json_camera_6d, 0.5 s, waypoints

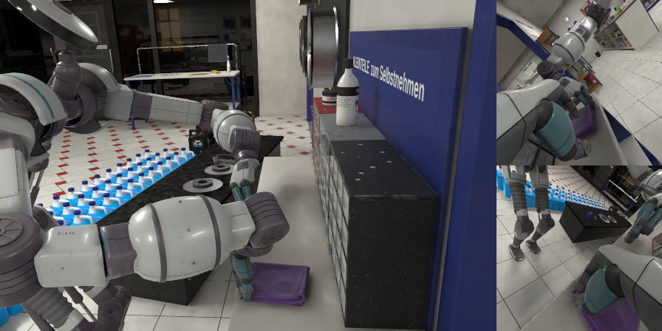R -8 295 941, 7 96 26, -29 -23 93, 0, tips 21 47 152, 25 70 153, 9 55 80. L 1 145 1109, 20 98 -6, 11 3 99, 31, tips 22 -22 153, 22 -94 154, 8 -54 93. Camera 1422, -5 -95 -31
{"right": {"position": [-0.008, 0.295, 0.941], "rotation": [-0.956, 0.139, -0.259, -0.285, -0.226, 0.931], "gripper": 0.000, "thumb": [0.021, 0.047, 0.152], "index": [0.025, 0.070, 0.153], "middle": [0.009, 0.055, 0.080]}, "left": {"position": [0.001, 0.145, 1.109], "rotation": [-0.973, 0.208, 0.099, 0.108, 0.034, 0.994], "gripper": 0.031, "thumb": [0.022, -0.022, 0.153], "index": [0.022, -0.094, 0.154], "middle": [0.008, -0.054, 0.093]}}

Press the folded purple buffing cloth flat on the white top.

{"right": {"position": [-0.008, 0.288, 0.938], "rotation": [-0.956, 0.137, -0.260, -0.285, -0.227, 0.931], "gripper": 0.021, "thumb": [0.021, 0.029, 0.153], "index": [0.022, 0.087, 0.154], "middle": [0.009, 0.054, 0.090]}, "left": {"position": [0.001, 0.145, 1.109], "rotation": [-0.973, 0.207, 0.099, 0.108, 0.034, 0.994], "gripper": 0.031, "thumb": [0.022, -0.022, 0.154], "index": [0.022, -0.093, 0.154], "middle": [0.008, -0.054, 0.093]}}
